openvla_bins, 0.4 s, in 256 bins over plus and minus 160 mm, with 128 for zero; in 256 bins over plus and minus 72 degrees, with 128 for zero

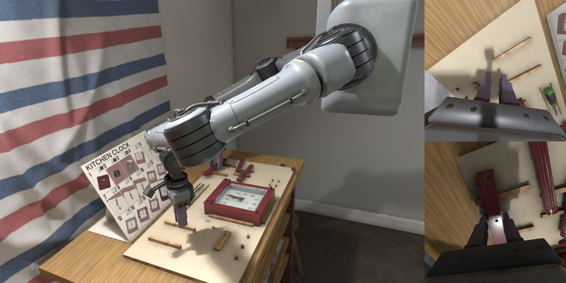R 15 108 1495, 6 93 37, 85 15 -50, 35. L -96 241 981, 7 92 38, -38 -33 87, 21. Base. Camera 697, -6 -93 -37

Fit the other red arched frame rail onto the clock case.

128 126 127 128 128 128 1 128 128 128 128 128 128 56 128 128 128
